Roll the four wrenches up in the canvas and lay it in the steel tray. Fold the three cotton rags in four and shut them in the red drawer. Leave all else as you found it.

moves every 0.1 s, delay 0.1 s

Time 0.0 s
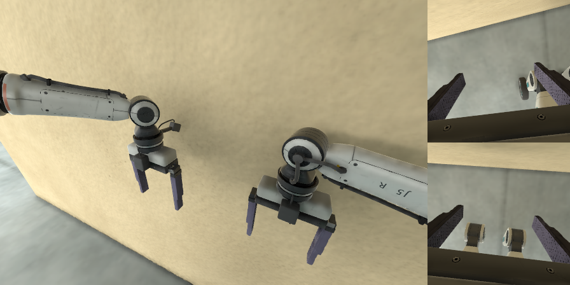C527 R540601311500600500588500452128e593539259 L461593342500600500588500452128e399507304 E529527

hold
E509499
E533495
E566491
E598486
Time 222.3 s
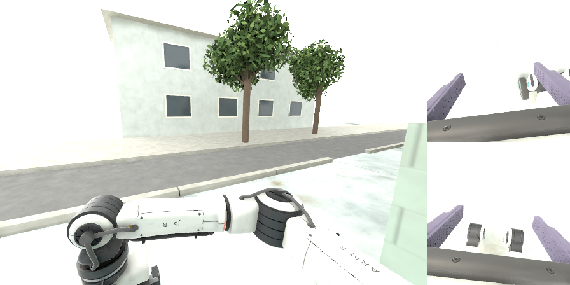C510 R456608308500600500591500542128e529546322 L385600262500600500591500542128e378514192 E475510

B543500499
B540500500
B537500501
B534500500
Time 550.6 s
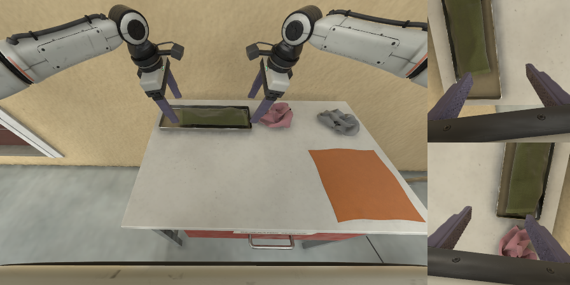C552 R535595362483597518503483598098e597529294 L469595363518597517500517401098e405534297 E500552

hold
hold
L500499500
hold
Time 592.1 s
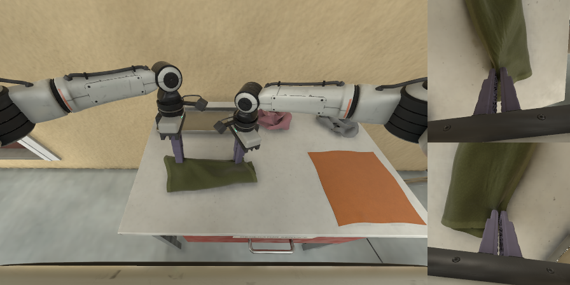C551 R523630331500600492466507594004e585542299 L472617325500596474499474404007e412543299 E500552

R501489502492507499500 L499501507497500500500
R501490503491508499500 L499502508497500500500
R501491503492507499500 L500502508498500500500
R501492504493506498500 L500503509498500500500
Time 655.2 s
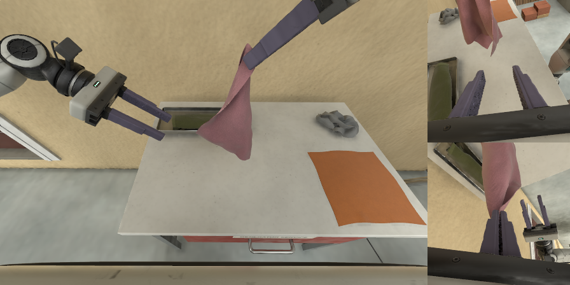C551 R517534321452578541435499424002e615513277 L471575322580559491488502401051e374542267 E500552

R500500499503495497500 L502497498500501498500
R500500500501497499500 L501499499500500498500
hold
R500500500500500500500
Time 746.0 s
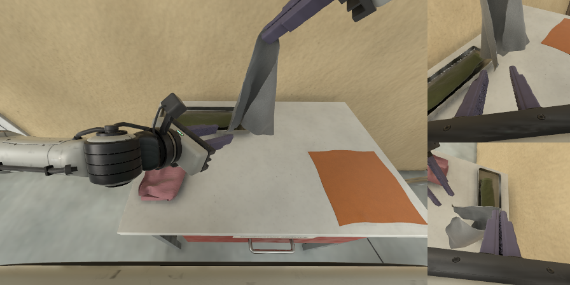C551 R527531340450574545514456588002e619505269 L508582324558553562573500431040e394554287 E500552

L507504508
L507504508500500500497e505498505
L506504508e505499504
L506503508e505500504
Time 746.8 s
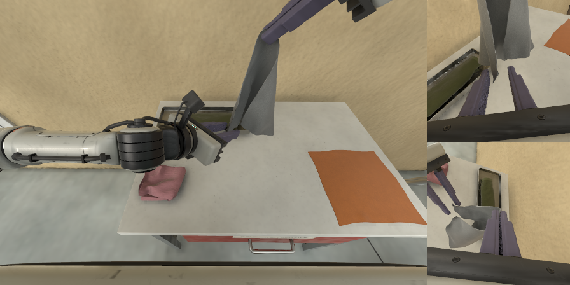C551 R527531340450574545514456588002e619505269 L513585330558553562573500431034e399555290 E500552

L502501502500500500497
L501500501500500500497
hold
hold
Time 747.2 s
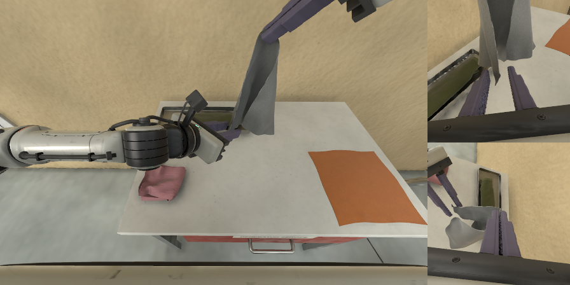C551 R527531340450574545514456588002e619505269 L514586331558553562573500431031e400555291 E500552

hold
hold
L500500500500500500496
L500501500500500500490
L500501501
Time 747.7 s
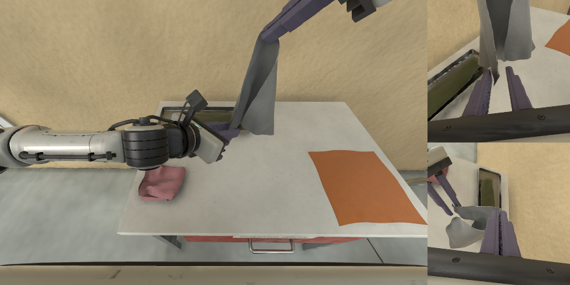C551 R527531340450574545514456588002e619505269 L514586331558553562573500431021e400555290 E500552

L501501501500500500493
L501501500
L501501500
L500501500
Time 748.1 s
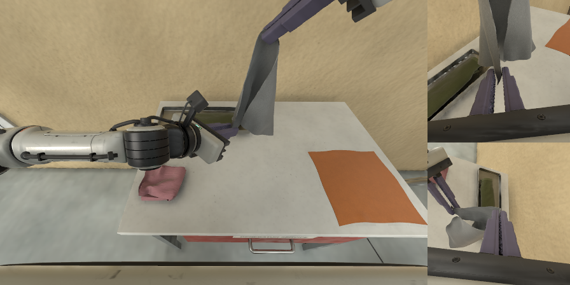C551 R527531340450574545514456588002e619505269 L514586331558553562573500431014e400556291 E500552

hold
L500500500
hold
L500500500500500500494
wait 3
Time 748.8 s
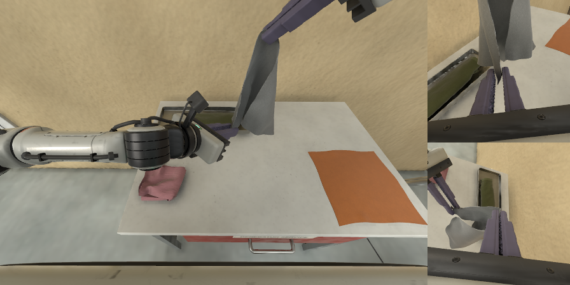C551 R527531340450574545514456588002e619505269 L514587331558553562573500431005e400556291 E500552

hold
hold
L500500500500500500495
hold
hold
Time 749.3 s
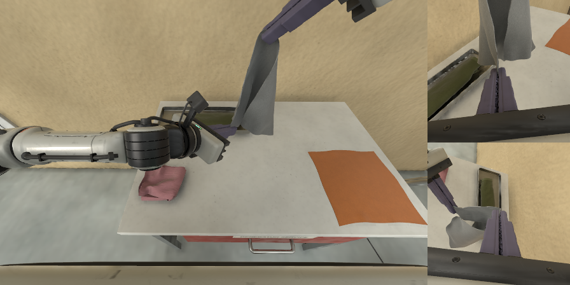C551 R527531340450574545514456588002e619505269 L514587331558553562573500431002e400556290 E500552

hold
R502500499 L497497501500501502500
R505501499 L493494502500502505500
R508501499499500500500 L488491502500502508500
R510502499 L486488502499503510500
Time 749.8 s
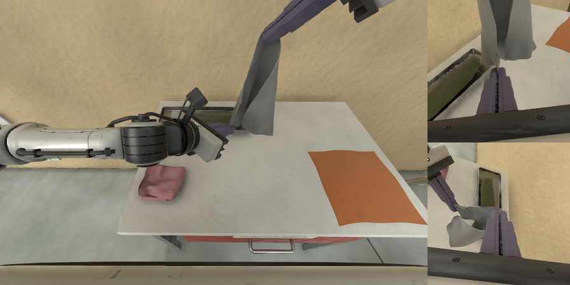C551 R528531340450574545514456589002e620506268 L512585332557556561571504430002e399551291 E500552

R511503500499499500500 L484487503499503512500
R511503499499499500500 L484486503499503512500
R511504499498500500500e505502494 L485486503500503513500
R510504499e504501494 L486486503500504513500
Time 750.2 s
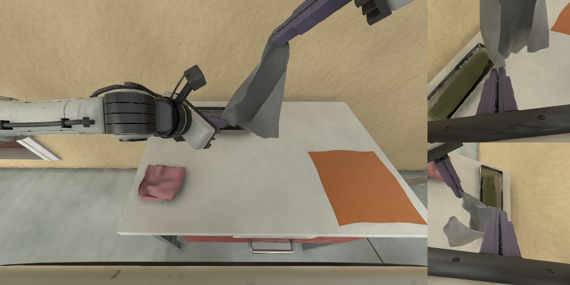C551 R532532339449574544513457589002e622508266 L506580333550564558567514427002e398542292 E500552

R509504499499500500500 L487485503499505512500
R509505499498500500500 L488485504499505512500
R509506499498499500500 L489485503500506512500
R509506499 L490485503500506511500
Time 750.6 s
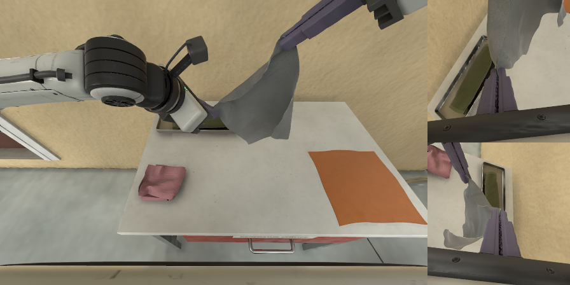C551 R537534339449575541513459590002e624510264 L500572334540574554557526422002e398529293 E500552

R508507499499500499500 L490484503499506511500
R507508499498500499500 L491484502499507512500e506478501
R507508499 L492485502499507512500
R507508499499499500500 L493486503500506511500
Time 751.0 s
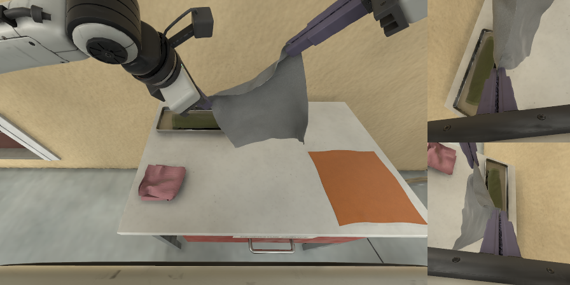C551 R540538338449577539512461591002e626512263 L496565335532581549543534416002e401521293 E500552

R507509499498499500500 L495486503500507511500
R507510499 L496487502499507511500
R506510499498500500500 L498488502498507510500
R505511499498500500500 L499489502498507510500
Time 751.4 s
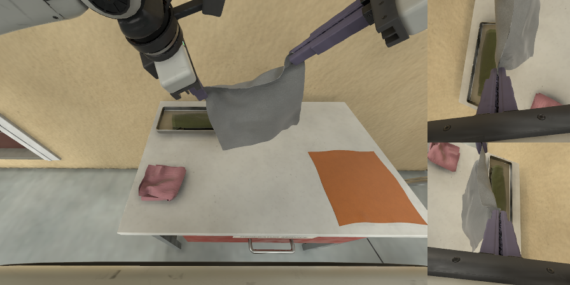C551 R543542338449577537512463592002e627514261 L494560336523586545528539412002e406515295 E500552

R505512499498500500500 L499489502498508510500
R505513499498499500500 L498490502498508510500
R505513499498499500500 L498491502498507510500
R504513499 L499492502499507509500
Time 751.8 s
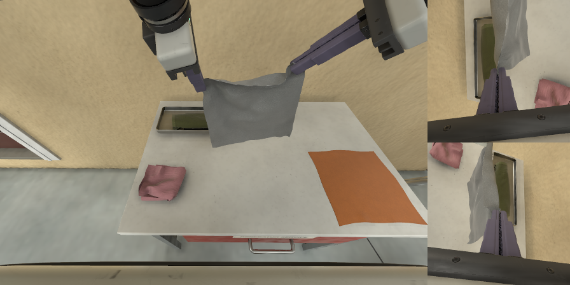C551 R545546337449578535511466593002e628516261 L493555337516590541513539409002e410511296 E500552

R503510499499500500500 L500495501499506507500
R502507500 L499496501499504505500
R501504500
hold
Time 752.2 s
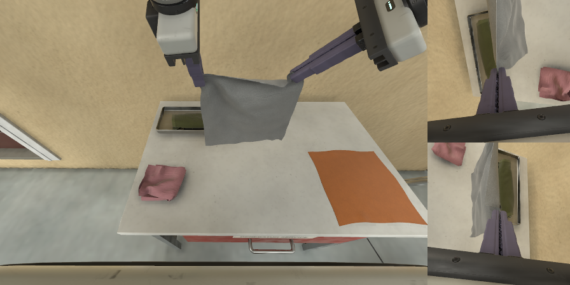C551 R546551337448579534511467594002e629518260 L493553338509592538501538407002e415508297 E500552

hold
hold
hold
hold
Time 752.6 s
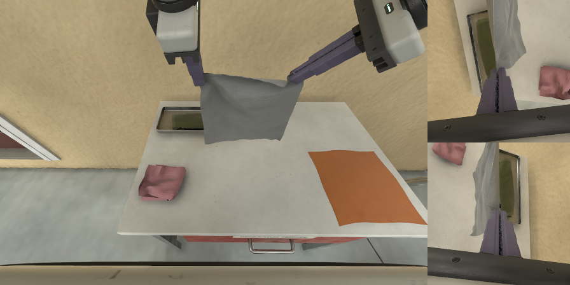C551 R547551337448579534511467594002e629518260 L493553338509592538501538407002e415508297 E500552

hold
hold
hold
hold
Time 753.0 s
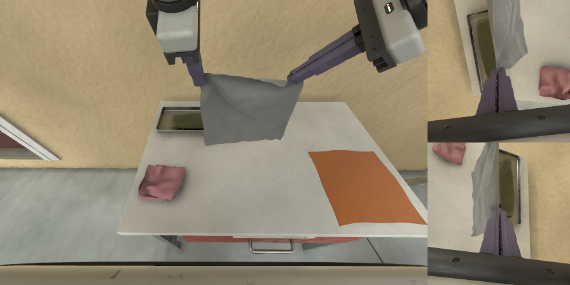C551 R547551337448579534511467594002e629518260 L493553338509592538501538407002e415508297 E500552

hold
hold
hold
hold
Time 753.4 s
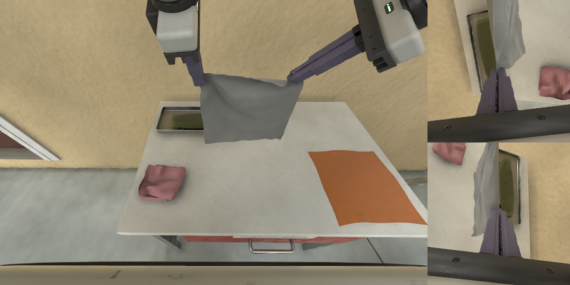C551 R547551337448579534511467594002e629518260 L493553338509592538501538407002e415508297 E500552

hold
hold
hold
hold
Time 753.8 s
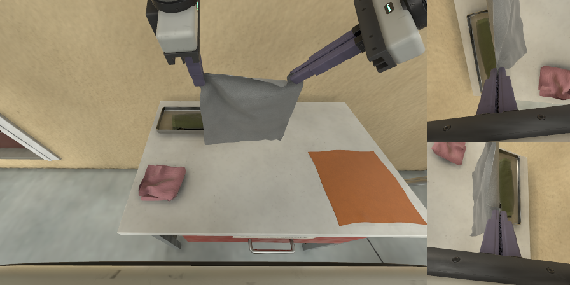C551 R546551337448579534511467594002e629518260 L493553338509592538501538407002e415508297 E500552

hold
hold
hold
hold
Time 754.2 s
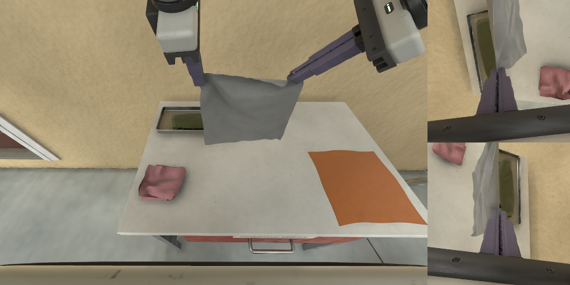C551 R546551337448579534511467594002e629518260 L493553338509592538501538407002e415508297 E500552

hold
hold
R500505501499500500500 L499505501499500500500
R500511503 L498511503498500500500
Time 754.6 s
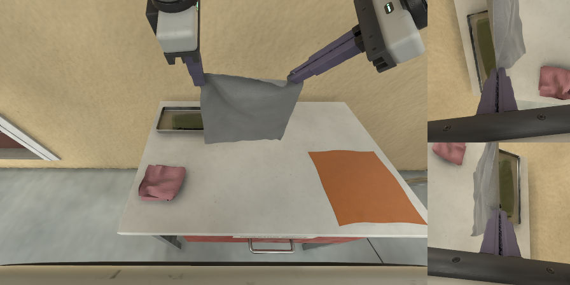C551 R547552337448579533511468594002e629518260 L493553338509592537501537407002e415508297 E500552

R500516504499499500500e499501502 L497516504497500500500
R500519503498499500500 L497519503497500500500
R500521501 L498522501497501500500
R500523500498500500500 L499523499497501500500e499508502
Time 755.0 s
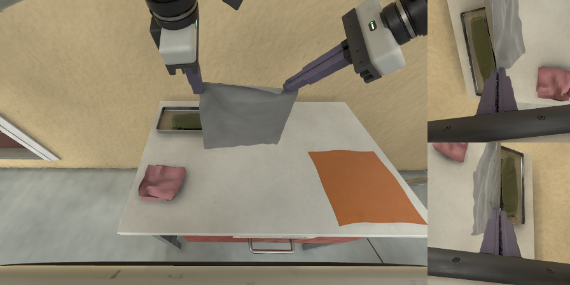C551 R546560338448580531510470595002e629520261 L491561339509594533500533406002e414513298 E500552

R501523497497499500500 L499523496496500500500
R501523493496499499500 L499522493495500500500
R500522487495499499500 L499522488495500500500
R500521484495499500500 L500521484495500500500
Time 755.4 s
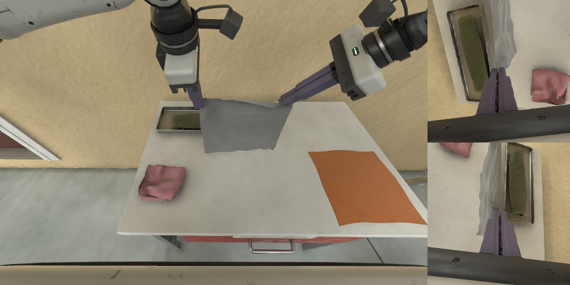C551 R546570335448582526508475596002e629523261 L491571336509596527500527404002e413517298 E500552

R501519482495498500500 L500520482494501500500
R500519482495498500500 L500518482494501500500
R500518482494499500500 L500518481494500500500
R500517480494499500500 L500517481494500500500
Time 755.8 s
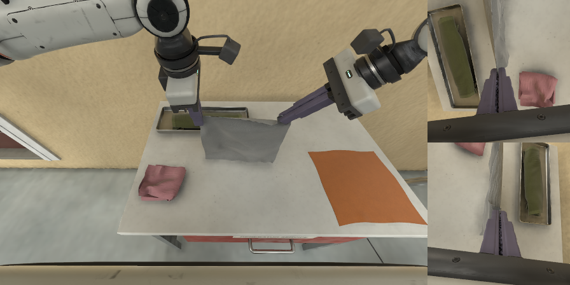C551 R546578327447583518507482598002e631526258 L491580328509598518500519402002e412521299 E500552

R500516479494498500500e503501494 L500516480494500500500
R500516479494498499500 L500515479494500500500
R500515479495498499500 L500515478494501500500
R500515478495498500500 L500515478494501500500e499505500
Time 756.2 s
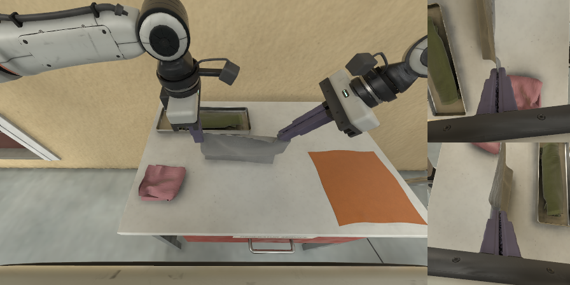C551 R546584319447584511504490599002e632526256 L491586320509599511500511401002e411524299 E500552

R500514478494498500500 L500514478494500500500
R501514478494498500500 L499513478494500500500
R500514478493498500500 L499514478493500500500
R500514478492498500500 L500514478492500500500
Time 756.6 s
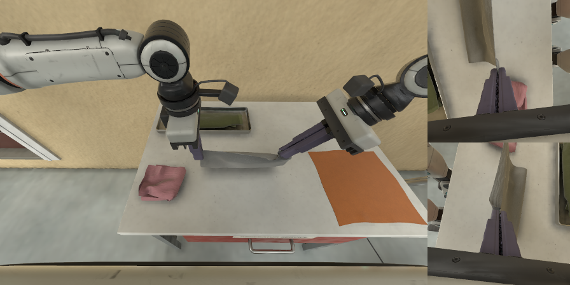C551 R546591309447585501501499600002e633529253 L491593309509600501499501400002e410528299 E500552

R500513478492498500500 L500513477492501500500
R500513477493498500500 L500513477492501500500
R500513476493498500500 L500513477492500500500
R500513477492498500500 L500512477492500500500
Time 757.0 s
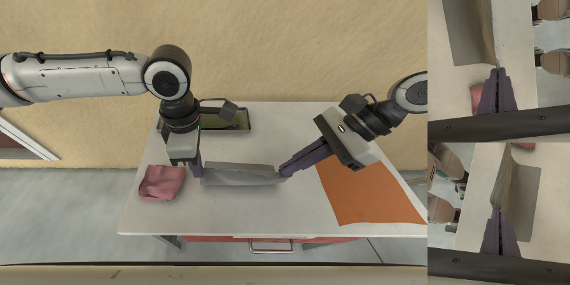C551 R546597299447584490498510599002e634531252 L491599299509599489499489401002e410533299 E500552

R500513477492497500500 L500512477492500500500
R500512477493497500500 L500512477492501500500
R500511478494498500500 L500511478493501500500e501506500
R500510481494499500500e500500497 L500509480494500500500
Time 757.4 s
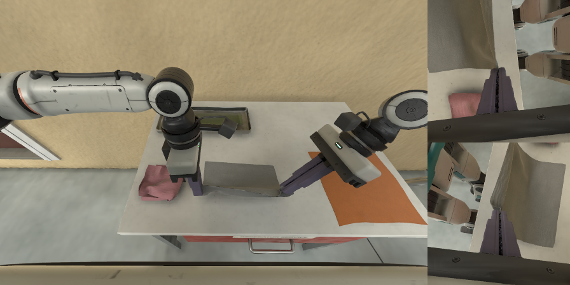C551 R546602288447582479495521598002e634533251 L491604289508597478498478403002e410537299 E500552

R500508484495499500500e500498499 L500507484495500500500
R500505489497499500500 L499506489496500500500
R500503494498499500500 L500503494
hold
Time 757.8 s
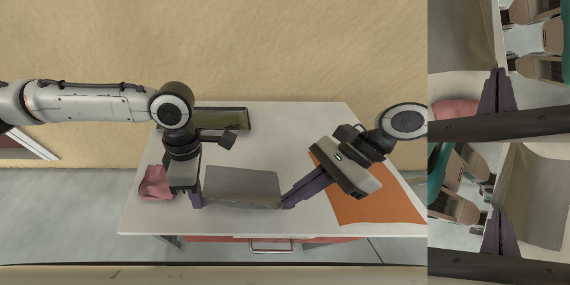C551 R546605283447581475493526596002e634532250 L491606284508596472498472404002e410539299 E500552

L500500500
hold
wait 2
R500500503499500499500 L501500504499500500500
R501501507498500499500 L501500509498501500500
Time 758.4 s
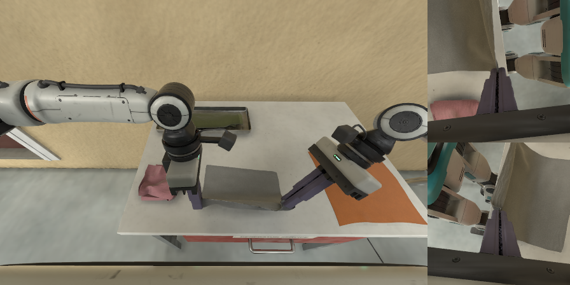C551 R546605283447581474493526596002e634532251 L491606284508596472498472404002e410539299 E500552

R501502510496500499500 L501501513497501500500
R501503512495499499500 L501502516497501500500
R501504514494499499500 L502502518497501499500
R502505515494499499500 L502503519497501499500
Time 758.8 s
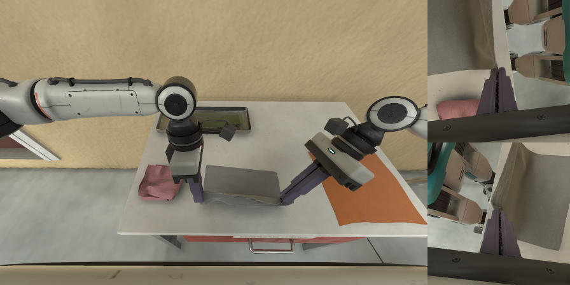C551 R546605287449580469493532595002e632532256 L491607289508595469497469405002e411540300 E500552

R502507514495499499500 L502505519497501500500
R502508514496500498500 L503506519496501500500
R502510514496500498500 L502509518496501499500
R502511514495500498500 L502511517496502499500
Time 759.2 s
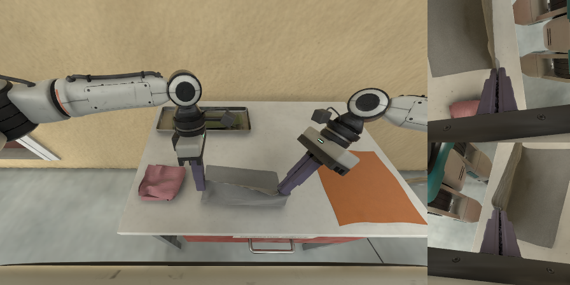C551 R547609294451578462493540591002e627533267 L492609298508592462495462407002e416543301 E500552

R502512514496500498500 L502512517497502500500
R503512513496500498500 L502512517497501500500
R503512513496500498500 L502513517496501499500
R502512513495500497500 L502512517496502499500
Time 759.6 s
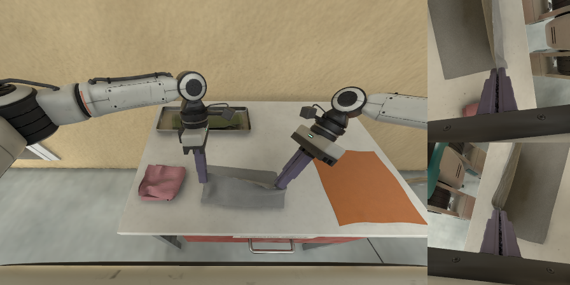C551 R548613300452577457493546589002e623535273 L493614305508590457492458410002e420546302 E500552

R501511513495500497500 L502512516497503499500
R502511512495501497500 L502512516497502499500
R502512512495501497500e483505517 L501513516497502499500
R502513512495501497500 L502513515497502499500
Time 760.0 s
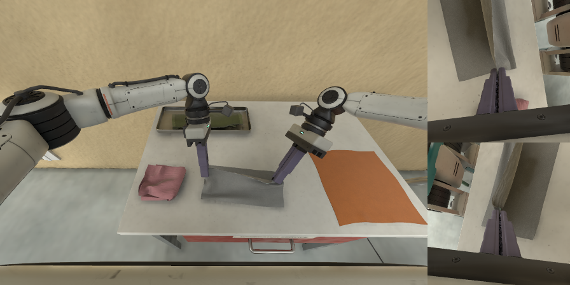C551 R549619306455575451496554584002e615539282 L494620313508587451488452413002e430551303 E500552

R502513511496500497500 L501514513497502499500
R502513509497500498500 L501514511498502499500
R501511506498500498500 L501512508498501499500
R501509504 L501508506
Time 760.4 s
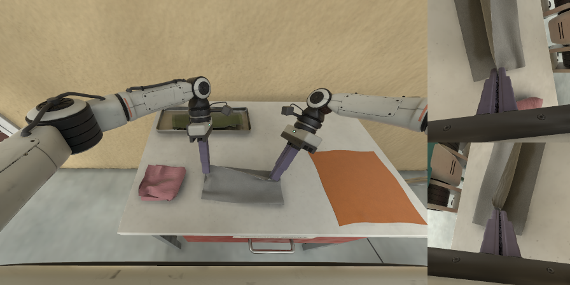C551 R550625310458573446498559581002e608543287 L495626318508584446485448416002e438554302 E500552

R501505502499500499500 L501504503
hold
hold
L499500500
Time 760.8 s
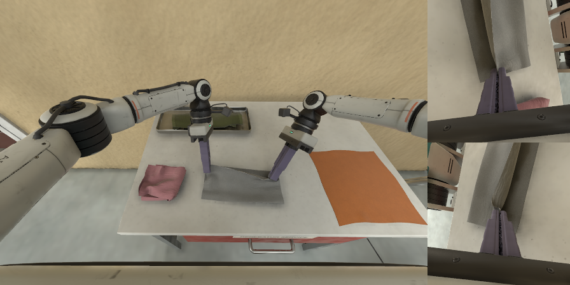C551 R550626311458573445499560580002e607544288 L495627319508584446485447416002e439555302 E500552

hold
hold
R501500501501500499500 L500500500499501500500
R501500502503499497500
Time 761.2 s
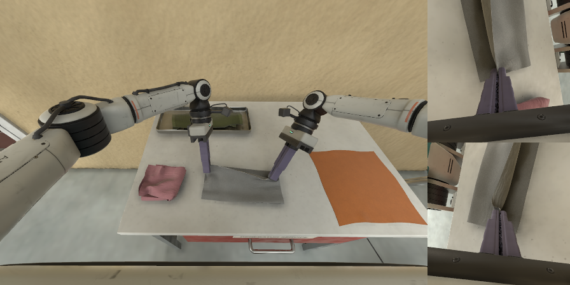C551 R550626311458573446499560580002e607543288 L495627319508584446485447416002e440555302 E500552

R502501502504499495500
R503502503505499494500
R503502503506499493500
R503502502507500492510 L500500499500500500510
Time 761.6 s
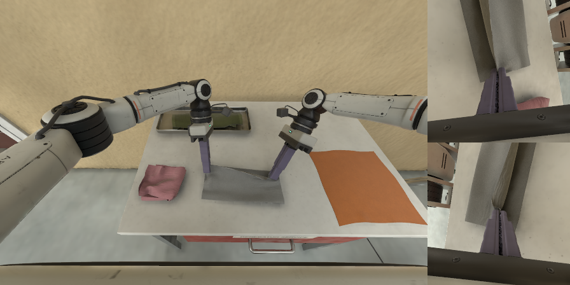C551 R551627313465579450502554584002e608540287 L495628319508583445484447417002e440555302 E500552

R502501501508500493507e506486496 L499500499500500500507
R501501500509500495514 L499500500500500500514
R501501500509500495500 L499500501
R500501502509500495509 L500499502500500500515
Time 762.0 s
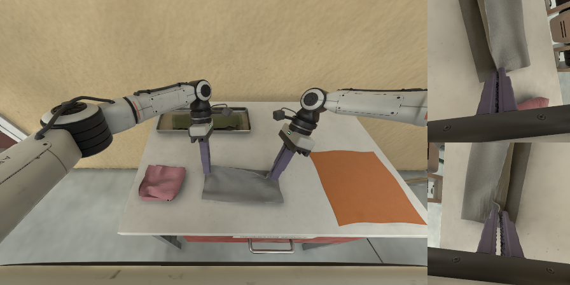C551 R552628313473588461507542590008e611536285 L495628319508583445484447417009e440555302 E500552

R501500514508500496500 L500496505502500500500
R503499525507500497504 L500493507503500500504
R503498527506500497500 L500490510505500500500
R503495523505500497504e492493506 L500487511507501501503e496495502
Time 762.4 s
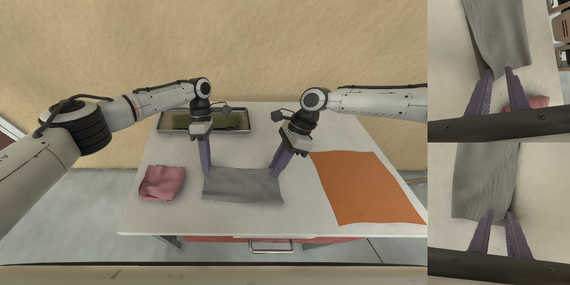C551 R552628318478593471509532594023e611534286 L495626321508585447484449416024e440554303 E500552

R505488518504500498500e496489503 L501485511509502501500e491483503
R507483514504499498504 L501484511510502500503
R508481509504499498500 L501484509510503500500
R508481506504499499500 L502486506509504500500
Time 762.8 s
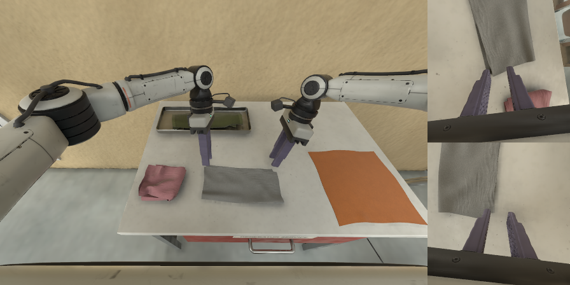C551 R555622327482596477510525596031e609529287 L495619326506592460482462409030e435545304 E500552

R509483503504499499500 L502488504508505500500
R510484500504499498506 L502489503506507500503
R512484500504499498500 L504490501505509499500
R514485500504499498503 L505490500505509499500
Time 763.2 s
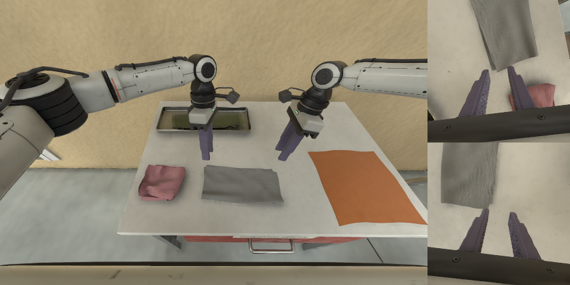C551 R559615328484597483509519598037e613526284 L496614328503595470475471407033e433542304 E500552

R515486499504499498500 L505491499505509499500
R516485499505499498503e511489486 L506492499505509499503
R518486499505498499500 L507492499506509499500
R521486498504498499503 L509492497506509499500
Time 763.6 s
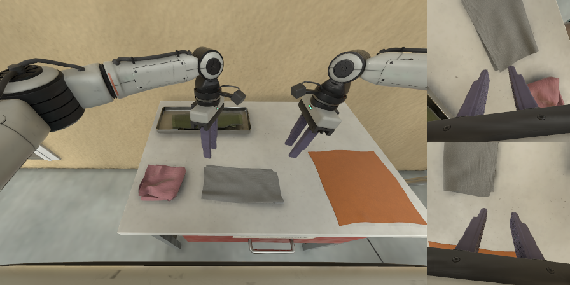C551 R566608328487599490508511599043e619521276 L499609328501598478460480410036e433539305 E500552

R522486497504499498500 L509493496505508499500e503492501
R522486497504499498503 L509495495505508499503e503492501
R522488497504499498500 L509496495505508499500
R522490497503499498500 L509497494504508499500
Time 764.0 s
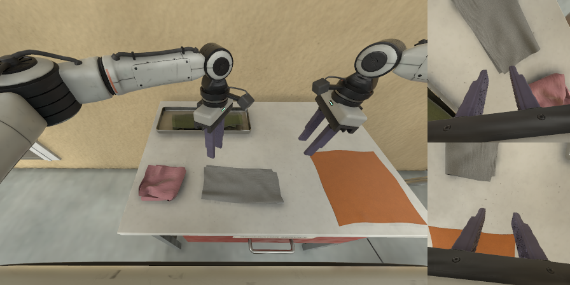C551 R576602327489599497506504600049e625520267 L503607326500599486449488415039e434536305 E500552

R518491498503499499500 L507498495504506499500
R513494497 L505499496503504500500
R507496498501500499500 L503500498501502500500
R502499500
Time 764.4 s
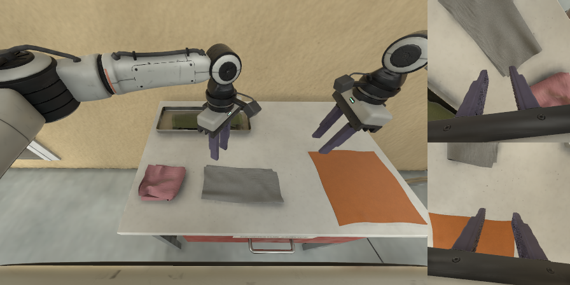C551 R583599326491600500505500600049e628520262 L506606324500600491442493419039e435535305 E500552

hold
hold
R498500499500497500500 L498499500500499500500
R496500497500493500500 L495499500501498500500
